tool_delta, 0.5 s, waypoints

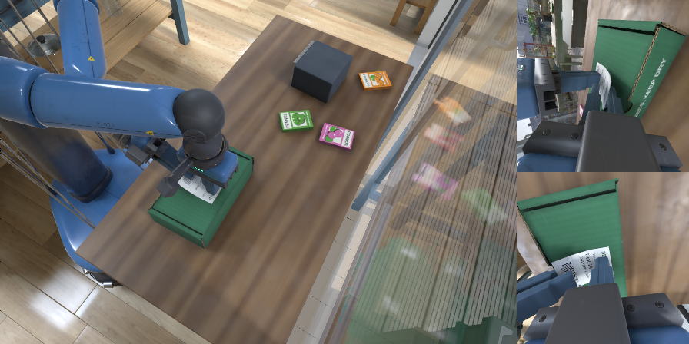R -75 593 293, 0 100 0, 88 0 -47, 0. L -127 582 319, 76 51 -41, -45 86 23, 13. Base. Camera 668, 2 88 48, 100 -3 0

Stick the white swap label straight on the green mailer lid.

R500500504501500500500 L490505489500500500500 B500500500
